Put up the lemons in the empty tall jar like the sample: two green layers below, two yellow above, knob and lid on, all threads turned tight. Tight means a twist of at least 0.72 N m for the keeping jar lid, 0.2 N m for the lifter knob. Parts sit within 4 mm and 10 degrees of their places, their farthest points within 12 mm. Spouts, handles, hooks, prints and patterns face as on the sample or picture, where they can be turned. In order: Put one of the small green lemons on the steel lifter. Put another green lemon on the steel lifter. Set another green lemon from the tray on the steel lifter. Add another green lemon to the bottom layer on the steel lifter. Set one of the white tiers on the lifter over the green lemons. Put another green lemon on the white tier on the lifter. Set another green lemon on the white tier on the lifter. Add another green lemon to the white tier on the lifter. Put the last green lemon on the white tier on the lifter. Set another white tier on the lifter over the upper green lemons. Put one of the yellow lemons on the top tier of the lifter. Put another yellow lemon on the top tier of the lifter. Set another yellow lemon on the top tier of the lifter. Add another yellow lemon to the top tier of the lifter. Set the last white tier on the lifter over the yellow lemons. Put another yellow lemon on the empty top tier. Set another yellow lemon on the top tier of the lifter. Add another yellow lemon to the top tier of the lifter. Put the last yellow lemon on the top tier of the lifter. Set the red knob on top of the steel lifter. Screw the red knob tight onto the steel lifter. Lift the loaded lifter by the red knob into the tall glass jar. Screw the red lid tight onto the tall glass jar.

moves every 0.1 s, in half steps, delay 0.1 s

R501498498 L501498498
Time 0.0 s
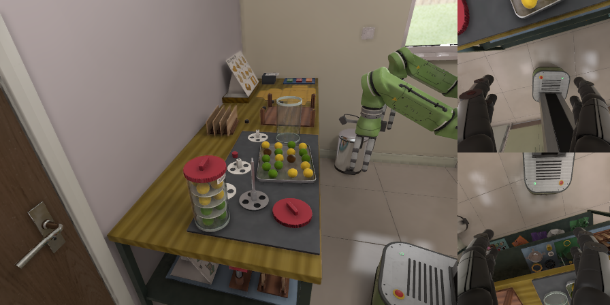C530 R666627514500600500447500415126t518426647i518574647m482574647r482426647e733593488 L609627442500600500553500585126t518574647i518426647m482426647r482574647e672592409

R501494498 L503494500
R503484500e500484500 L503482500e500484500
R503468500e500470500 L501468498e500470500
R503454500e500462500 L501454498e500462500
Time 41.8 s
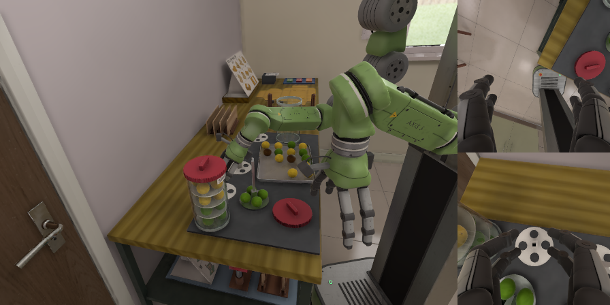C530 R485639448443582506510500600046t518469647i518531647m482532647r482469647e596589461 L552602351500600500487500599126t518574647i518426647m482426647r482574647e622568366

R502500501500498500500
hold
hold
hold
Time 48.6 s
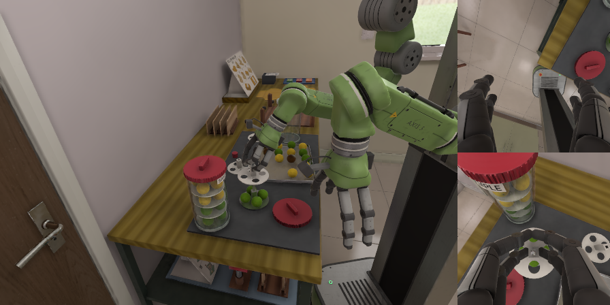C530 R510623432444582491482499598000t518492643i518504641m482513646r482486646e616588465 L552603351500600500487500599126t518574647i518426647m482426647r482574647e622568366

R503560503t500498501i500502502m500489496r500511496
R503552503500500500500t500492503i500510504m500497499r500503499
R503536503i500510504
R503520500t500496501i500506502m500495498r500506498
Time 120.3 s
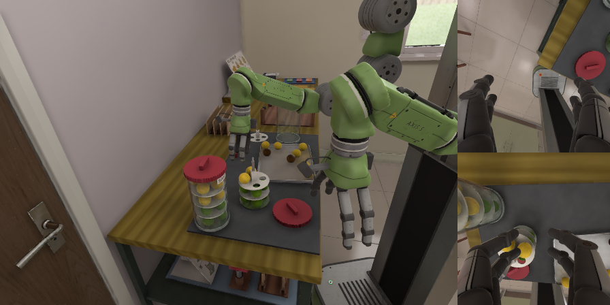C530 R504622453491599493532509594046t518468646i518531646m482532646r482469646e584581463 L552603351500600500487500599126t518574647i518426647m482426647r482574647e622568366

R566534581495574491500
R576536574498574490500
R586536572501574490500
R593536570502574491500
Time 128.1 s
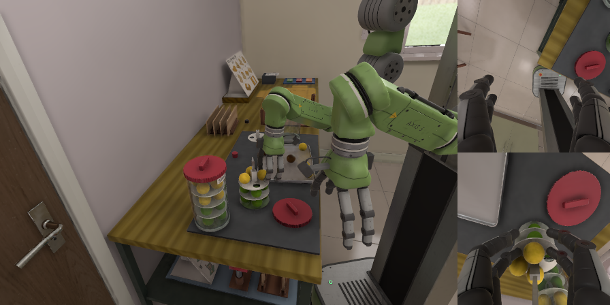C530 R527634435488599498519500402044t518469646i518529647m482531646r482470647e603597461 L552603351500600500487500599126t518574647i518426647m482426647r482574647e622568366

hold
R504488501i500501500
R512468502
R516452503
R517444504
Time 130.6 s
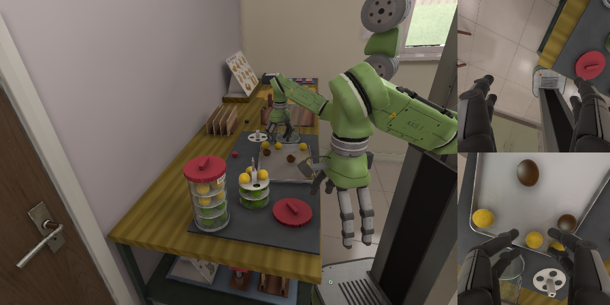C530 R551644519500600499403500476047t518469646i518531647m482531646r482469646e609600473 L552603351500600500487500599126t518574647i518426647m482426647r482574647e622568366

hold
Re507482495
Re507480495
R501498498
Re507480495
Re507480495
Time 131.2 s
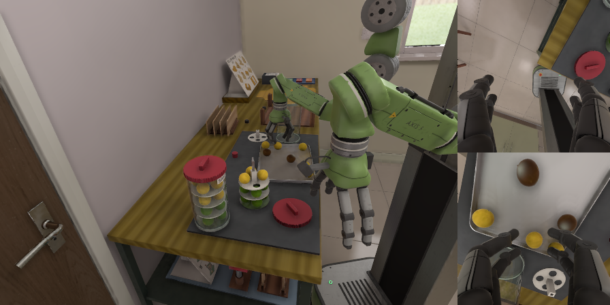C530 R550644519500600500403500476047t518469646i518531647m482531646r482469646e609600472 L552603351500600500487500599126t518574647i518426647m482426647r482574647e622568366

Re507480495
Re507480495
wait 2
R501518498
R503538497
R504544498502500501500
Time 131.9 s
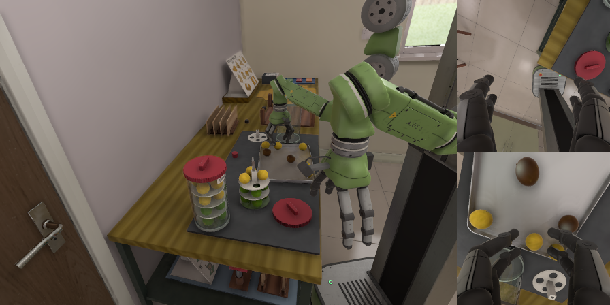C530 R550647519500600500403500476047t518469646i518531647m482531646r482469646e609600472 L552603351500600500487500599126t518574647i518426647m482426647r482574647e622568366

R503538500
R503522500
hold
hold
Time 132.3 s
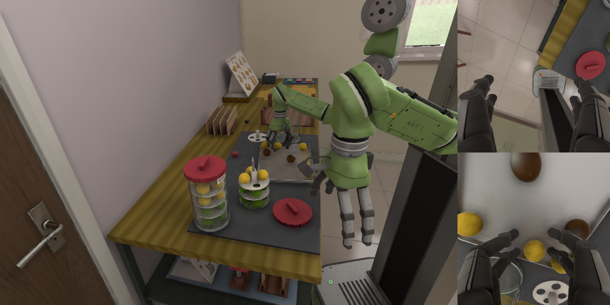C530 R551654518500600500403500476047t518469646i518531647m482531646r482469646e611601471 L552603351500600500487500599126t518574647i518426647m482426647r482574647e622568366

R501498498
Rt500502500i500497500m500498500r500502500
Rt500508500i500492500m500492500r500508500
R502500501t500501500i500498500m500498500r500502500
Rt500504499i500493498m500493499r500507499
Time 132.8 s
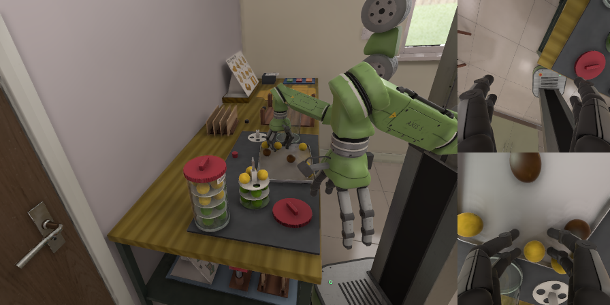C530 R551654518500600500403500476042t518471646i518529647m482529646r482471646e611601471 L552603351500600500487500599126t518574647i518426647m482426647r482574647e622568366

R503500500t500503500i500497500m500497500r500503500
Ri500496500m500496500r500504500
Rt500503501i500497501m500501501r500499501
Ri500500501m500499500r500501500
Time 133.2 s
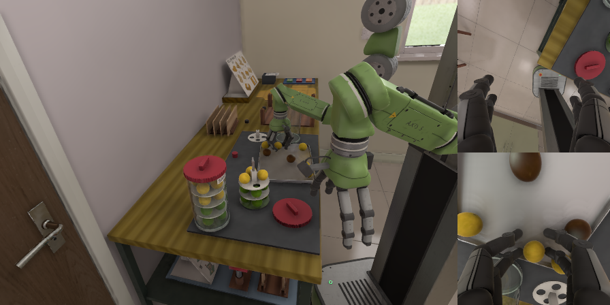C530 R551654519500600500403500476032t518476646i518523646m482526646r482474646e611601471 L552603351500600500487500599126t518574647i518426647m482426647r482574647e622568366

Rt500502500i500496499m500494499r500506499
Rt500505498i500491497m500489497r500511497
Rt500505498m500489497
R503496500i500494498
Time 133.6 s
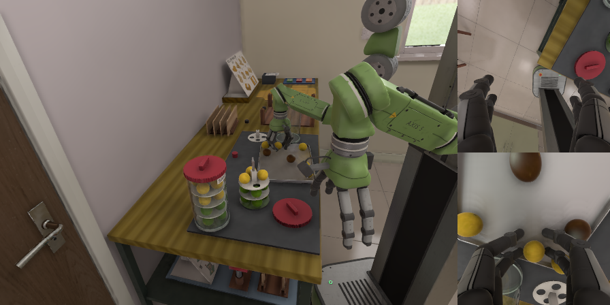C530 R551654518500600500403500476025t518478646i518519646m482525647r482475647e611601471 L552603351500600500487500599126t518574647i518426647m482426647r482574647e622568366

R501488498
R501470498
R501456498
R503452497
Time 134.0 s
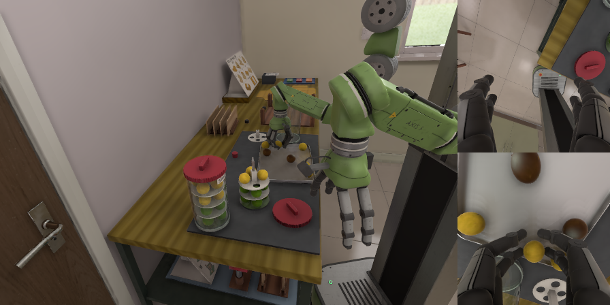C530 R551651518500600500403500476016t518482645i518514644m482525646r482475646e611601471 L552603351500600500487500599126t518574647i518426647m482426647r482574647e622568366

R501454490
R496458468500502503500
R490464440501502506500
R488466412502502507500
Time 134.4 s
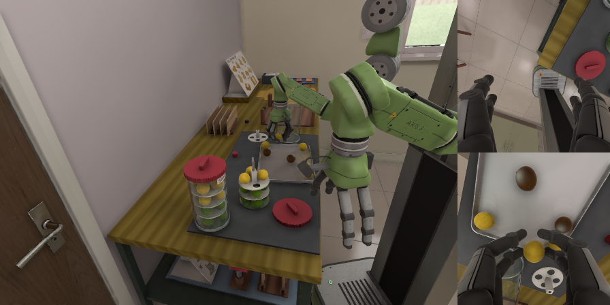C530 R550642515499600501403499477016t518482645i518514644m482525646r482475646e611600471 L552603351500600500487500599126t518574647i518426647m482426647r482574647e622568366

R487464390504504508500
R489466382502504510500
R490470380499504510500
R490474380499504510500
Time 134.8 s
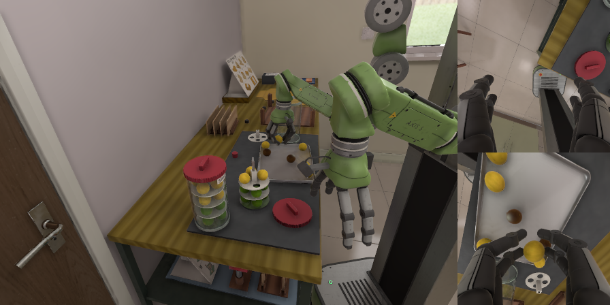C530 R547634493493600504402494479016t518482645i518514644m482525646r482475646e618600466 L552603351500600500487500599126t518574647i518426647m482426647r482574647e622568366

R490476380499502510500
R490476380499502510500
R489478379501502508500
R486480379499502507500
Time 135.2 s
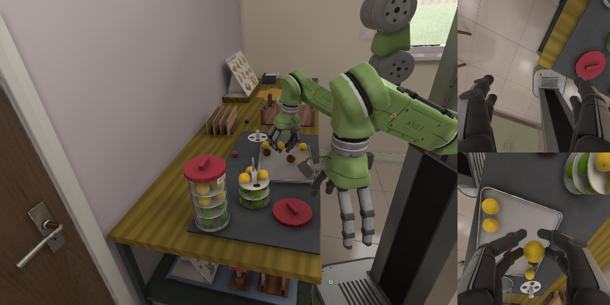C530 R544628467485599506403487481016t518482645i518514644m482525646r482475646e622600466 L552603351500600500487500599126t518574647i518426647m482426647r482574647e622568366

R480482380501502506500
R471482382499500504500
R460482386500498503500
R442482395
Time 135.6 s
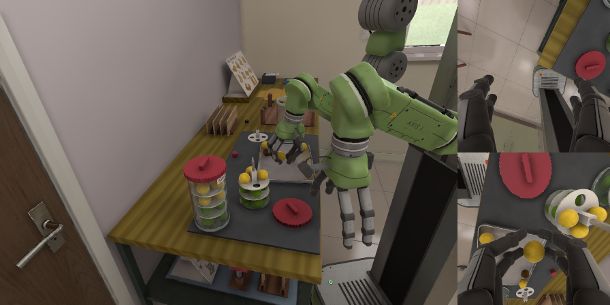C530 R539625441481598507403483482016t518482645i518514644m482525646r482475646e613600464 L552603351500600500487500599126t518574647i518426647m482426647r482574647e622568366

R429484404500498500500
R424488426501496498500
R429492448501496498500
R451504475
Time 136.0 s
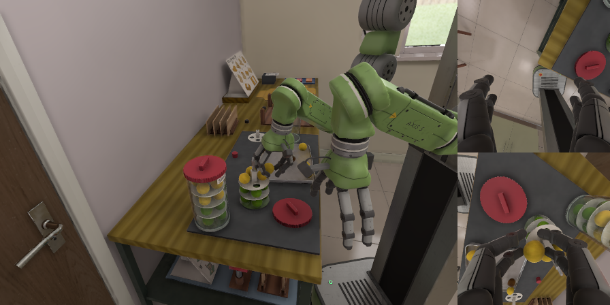C530 R525622420482598509403484480016t518482645i518514644m482525646r482475646e594595451 L552603351500600500487500599126t518574647i518426647m482426647r482574647e622568366

R474516497
R490532509
R496542515
R497544516500500500500
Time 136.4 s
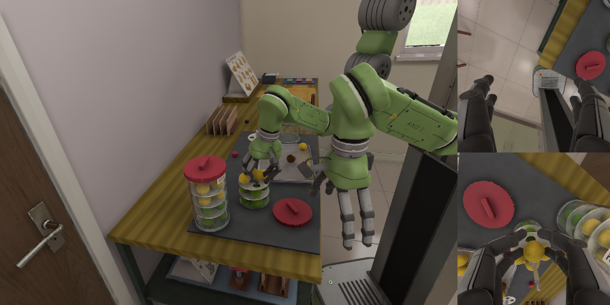C530 R517626417482598509403484479016t518482645i518514644m482525646r482475646e589594449 L552603351500600500487500599126t518574647i518426647m482426647r482574647e622568366

R498536514
R501522508
hold
hold
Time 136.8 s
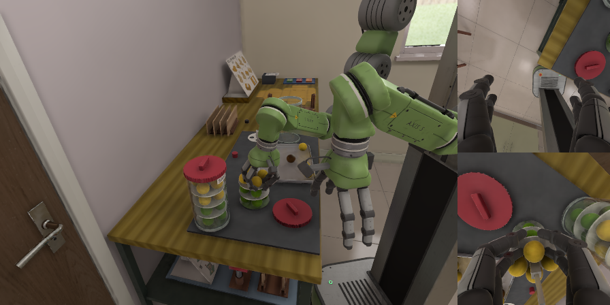C530 R516634420482598509403485479016t518482645i518514644m482525646r482475646e591596451 L552603351500600500487500599126t518574647i518426647m482426647r482574647e622568366

hold
hold
hold
hold
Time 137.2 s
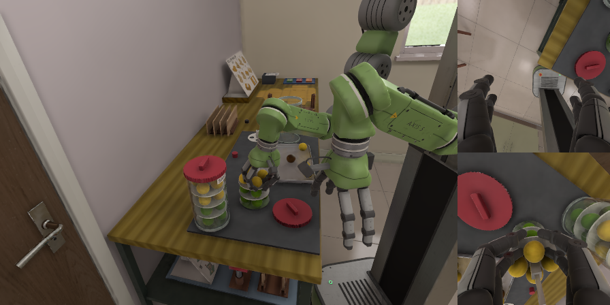C530 R517634420482598509403484479016t518482645i518514644m482525646r482475646e591596451 L552603351500600500487500599126t518574647i518426647m482426647r482574647e622568366

R500500503
hold
hold
R503498503
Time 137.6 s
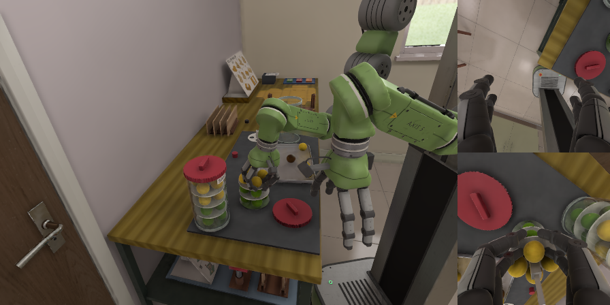C530 R516634420482598509403484479016t518482645i518514644m482525646r482475646e591596451 L552603351500600500487500599126t518574647i518426647m482426647r482574647e622568366

Ri500501500
Rt500496501i500505501m500495499r500505499
Rt500491502i500512503m500502500r500498500
Rt500488501i500516502m500506500r500494500
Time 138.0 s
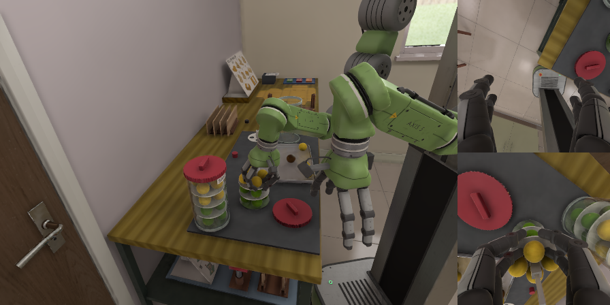C530 R517634420482598509403484479020t518480645i518516644m482525646r482475646e591596451 L552603351500600500487500599126t518574647i518426647m482426647r482574647e622568366

Rt500490501i500513502m500506500r500494500
Rm500505500r500495500
hold
Rm500501500r500499500
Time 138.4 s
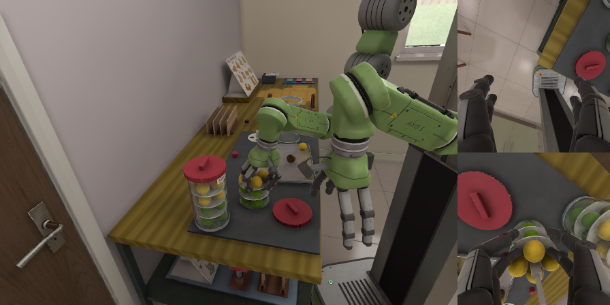C530 R517634420482598509403484479046t518469647i518530647m482531646r482469646e592596451 L552603351500600500487500599126t518574647i518426647m482426647r482574647e622568366

R501494498
R502476494
R505458488
R504448485
R505450491
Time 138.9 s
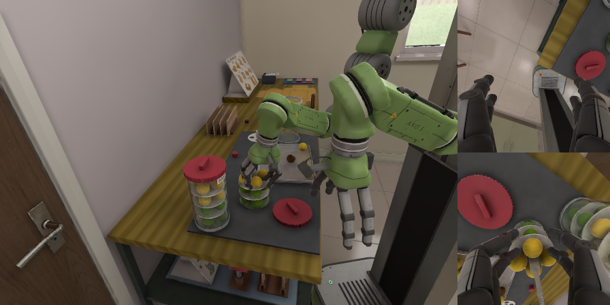C530 R517629419482598509403484479046t518469647i518531647m482531646r482469646e590595450 L552603351500600500487500599126t518574647i518426647m482426647r482574647e622568366

R501462511501496498500
R494478539505492497500
R484488575509490495500
R478494604511488493500
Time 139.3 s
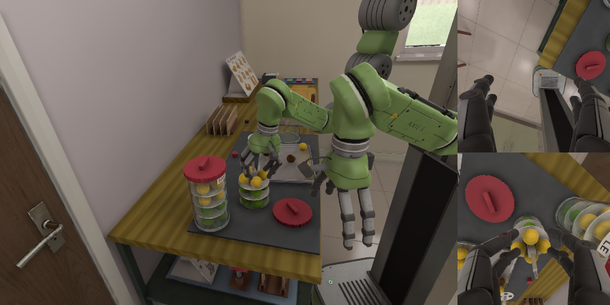C530 R516621421483598510404486476046t518469647i518531647m482531646r482469646e588593449 L552603351500600500487500599126t518574647i518426647m482426647r482574647e622568366

R477498619514482493500
R476500623515476492500
R476502623516470490500
R476504623517464488500
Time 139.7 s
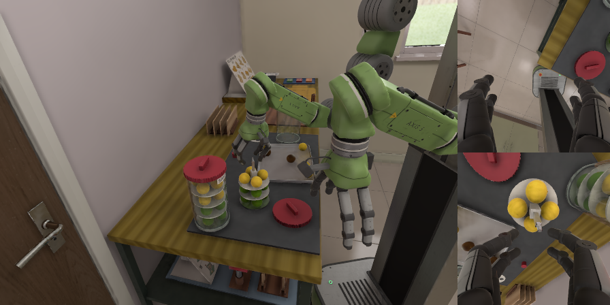C530 R511620446487598517408494462046t518469647i518531647m482531646r482469646e586592456 L552603351500600500487500599126t518574647i518426647m482426647r482574647e622568366

R477506624519460487500
R479506623517456486500
R481508622517448483500
R483510624519442480500
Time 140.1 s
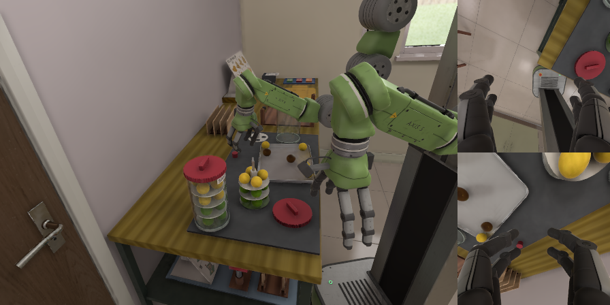C530 R506622473490596525423509437046t518469647i518531647m482531646r482469646e583591463 L552603351500600500487500599126t518574647i518426647m482426647r482574647e622568366

R487512622519438477500
R491512620519434474500
R496514614519430471500
R500514607517430470500
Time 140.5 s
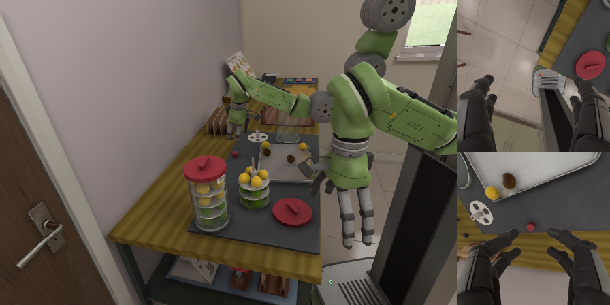C530 R503625500494594534462529412046t518469647i518531647m482531646r482469646e580589470 L552603351500600500487500599126t518574647i518426647m482426647r482574647e622568366

R507512597516432469500
R514512592515430466500
R519514586515430466500
R523514582514432465500
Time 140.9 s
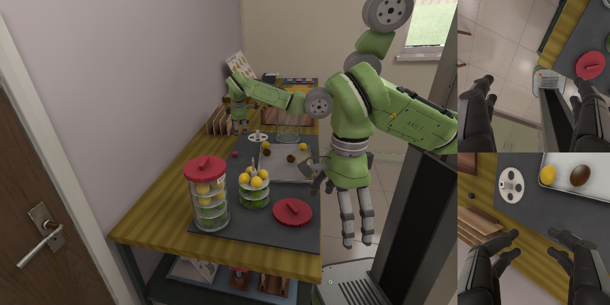C530 R504628523498591541519541411046t518469647i518531647m482531646r482469646e579588477 L552603351500600500487500599126t518574647i518426647m482426647r482574647e622568366

R530514577512434463500
R538514573512434461500
R548516571510434459500
R555518569510436459500
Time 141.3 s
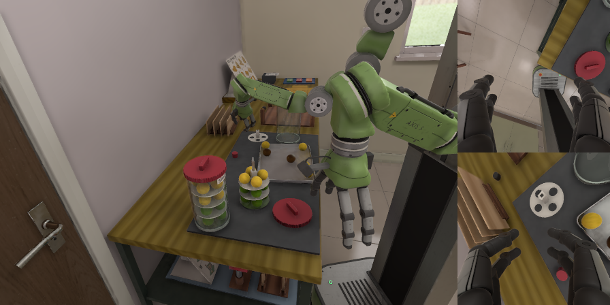C530 R511631541500587549570534438046t518469647i518531647m482531646r482469646e581589481 L552603351500600500487500599126t518574647i518426647m482426647r482574647e622568366

R564520567510438456500
R568522559509442458500
R556522542506456468500
R538518526507474480500
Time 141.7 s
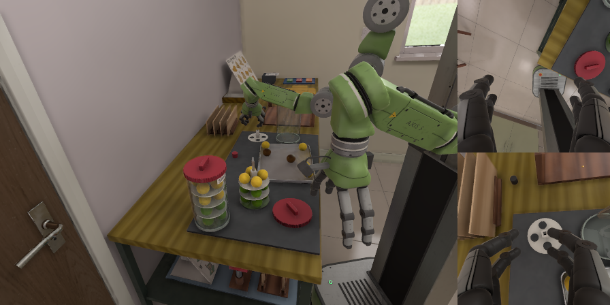C530 R524636556504584555597509479046t518469647i518531647m482531646r482469646e588591483 L552603351500600500487500599126t518574647i518426647m482426647r482574647e622568366

R519510511503488490500
R507502501
hold
hold
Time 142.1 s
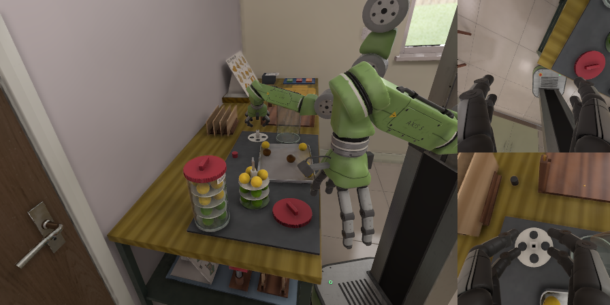C530 R529639559505582557600500492046t518469647i518531647m482531646r482469646e591592483 L552603351500600500487500599126t518574647i518426647m482426647r482574647e622568366

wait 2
R503498497
hold
Re503482497
hold
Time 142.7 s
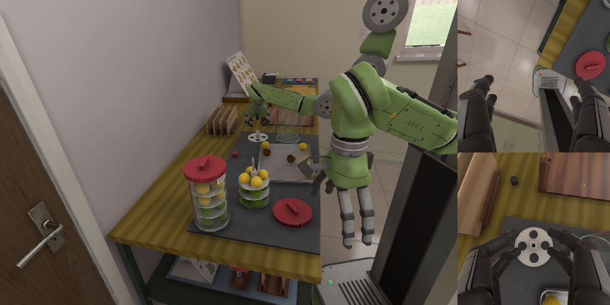C530 R529639559505582557600500492046t518469647i518531647m482531646r482469646e591592482 L552603351500600500487500599126t518574647i518426647m482426647r482574647e622568366

hold
Rt500501500i500499500
R503510503t500505500i500495500m500495500r500505500
R502522507
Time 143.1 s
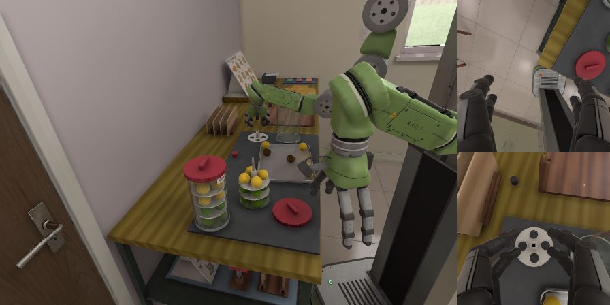C530 R529639559505582557600500492046t518469647i518530647m482531646r482469646e591592482 L552603351500600500487500599126t518574647i518426647m482426647r482574647e622568366

R502530510t500505500i500495500
R501532511t500502500
R502532510t500505499i500492498m500493499r500507499
R502524507t500501500i500498500m500499500r500501500
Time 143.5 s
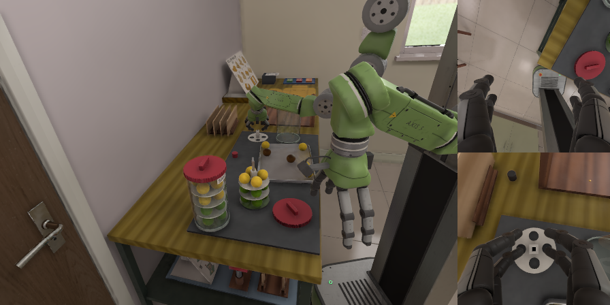C530 R529646562505582557600500492035t518474647i518525647m482526646r482473646e591592483 L552603351500600500487500599126t518574647i518426647m482426647r482574647e622568366

R503512503i500501500m500499500r500501500
R503502500
hold
hold
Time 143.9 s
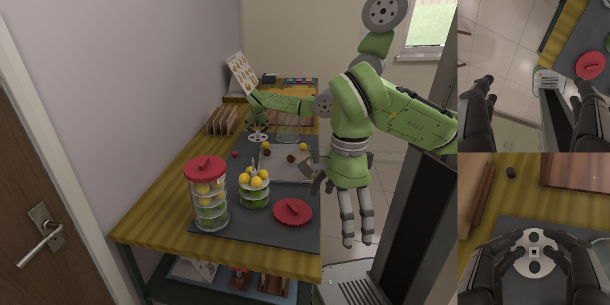C530 R529649562505582557600500492033t518476647i518524646m482524646r482476646e590592484 L552603351500600500487500599126t518574647i518426647m482426647r482574647e622568366

R501500498t500503500i500497500m500498500r500502500
Rt500508500i500492500m500493500r500507500
Rt500506500i500494500m500495500r500505500
R503498500t500505498i500493498m500493498r500507498
R503498500t500502500i500499500m500499500r500501500e501488498
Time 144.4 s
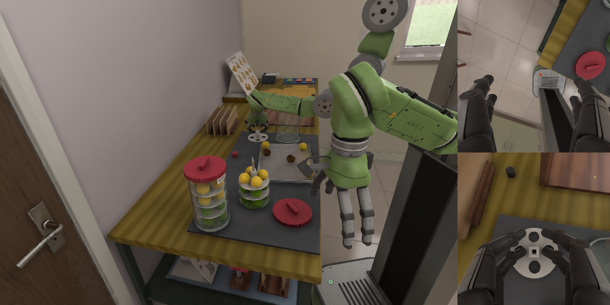C530 R529649562505582557600500492022t518482647i518519647m482520646r482480646e590592484 L552603351500600500487500599126t518574647i518426647m482426647r482574647e622568366

Rt500504501i500496501m500497501r500503501e500490500
Rt500502501
Rt500503500i500496500m500497500r500504500
Rt500503499i500495499m500496499r500504499
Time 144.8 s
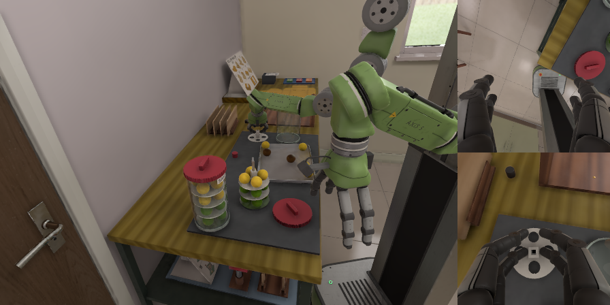C530 R529649562505582557600500492015t518485647i518516647m482517647r482483647e590591484 L552603351500600500487500599126t518574647i518426647m482426647r482574647e622568366

Rt500509496i500487494m500488495r500513495
R501494498t500514494i500481491m500480491r500520491
R501486498m500481492
R501472498t500506498i500492497m500484494r500516494
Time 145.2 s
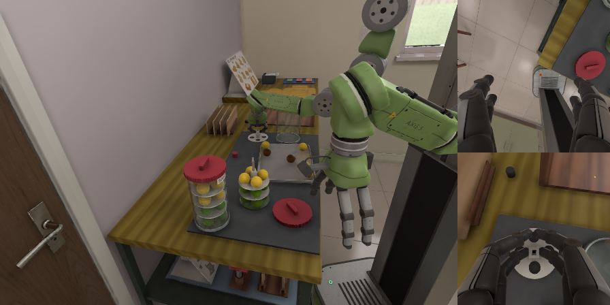C530 R529649562505582557600500492000t518493644i518505643m482514646r482486646e590591484 L552603351500600500487500599126t518574647i518426647m482426647r482574647e622568366

R503460497t500493503i500508504m500499501r500501501
R503460490498496499500i500509504
R502464476496490499500m500498501
R499464448493482499500r500503500
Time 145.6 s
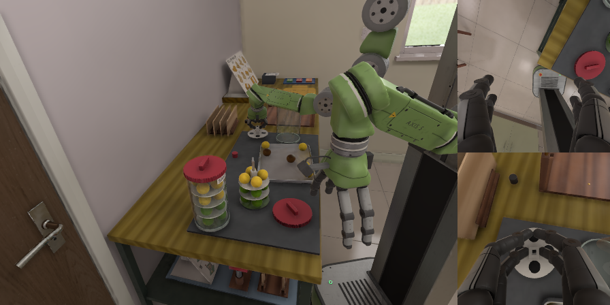C530 R529642562504582556600500493005t518489646i518509645m482515647r482485647e591590483 L552603351500600500487500599126t518574647i518426647m482426647r482574647e622568366

R498462421487474500500i500501500
R495458400483466499500m500496499r500504499
R491456389482462500500
R488454386482458500500m500495498r500505498
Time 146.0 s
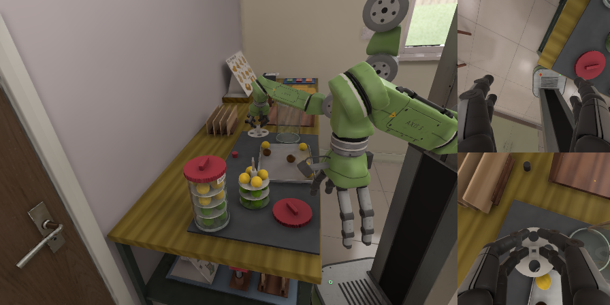C530 R528634546494587549599500512011t518487646i518513646m482515648r482485648e598591477 L552603351500600500487500599126t518574647i518426647m482426647r482574647e622568366

R488454386482456500500
R487454388484454500500r500505498
R484454388486452501500m500495498
R483452389486452504500m500494498r500506498
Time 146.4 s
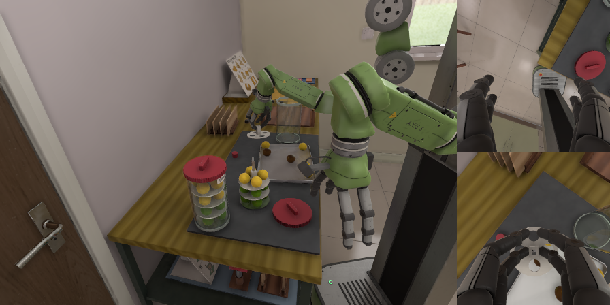C530 R524624520480592534590503544011t518487646i518513646m482515648r482485647e605590471 L552603351500600500487500599126t518574647i518426647m482426647r482574647e622568366

R483450387488452505500
R483452387491450505500m500494497r500506497
R483454387492448506500m500493497r500507497
R483454387495448509500
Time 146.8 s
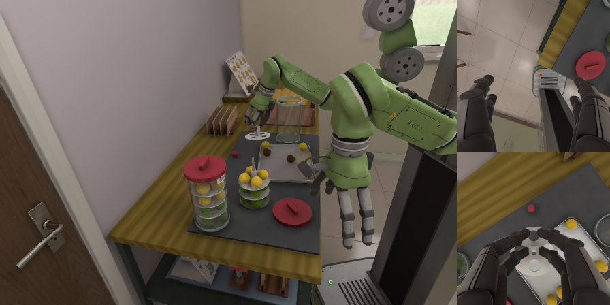C530 R520614496468593517568510572011t518487646i518513646m482515647r482485647e608588468 L552603351500600500487500599126t518574647i518426647m482426647r482574647e622568366

R483456387499450510500
R483458387503450513500m500493497r500507497
R485460383504450514500m500492497r500508497
R486466382507450514500
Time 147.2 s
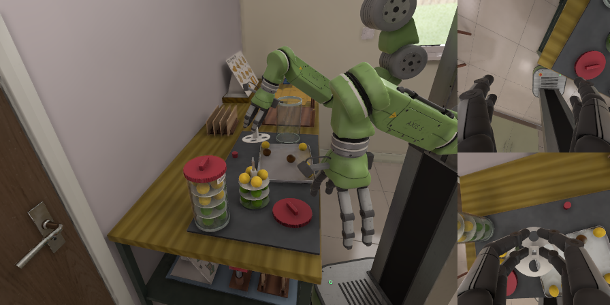C530 R515604470457590503535514593011t518487646i518513646m482515647r482485647e609586466 L552603351500600500487500599126t518574647i518426647m482426647r482574647e622568366

R486472382510450516500
R489480385512454517500
R493490390513460516500m500491497r500509497
R495504418511470512500
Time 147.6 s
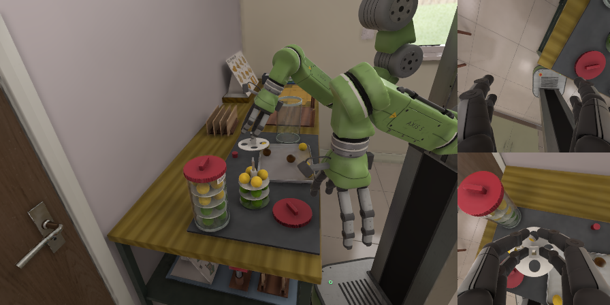C530 R512598445448585493499507600011t518487646i518513646m482515647r482485647e608586464 L552603351500600500487500599126t518574647i518426647m482426647r482574647e622568366

R498512449508478509500
R502512476503488505500
R502504494500496503500m500490497r500510497
R502500501
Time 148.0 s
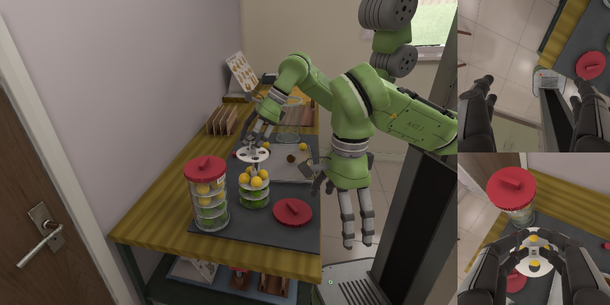C530 R511600432444582490482500598011t518487646i518513646m482515647r482485647e608587462 L552603351500600500487500599126t518574647i518426647m482426647r482574647e622568366

hold
hold
Rm500489496
Rr500511496
R502500501
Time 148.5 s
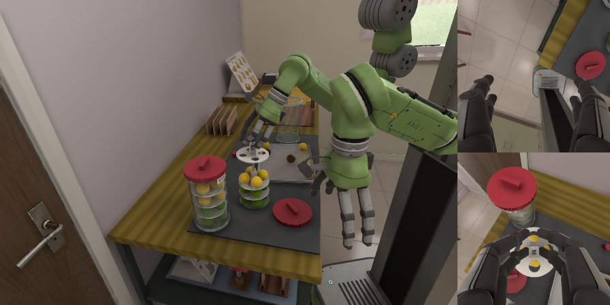C530 R511600432444582490482500598011t518487646i518513646m482514647r482485647e608588462 L552603351500600500487500599126t518574647i518426647m482426647r482574647e622568366

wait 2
Rr500512496
R502498501m500488496
R502500501500500497500
R502506501502498491500r500512495
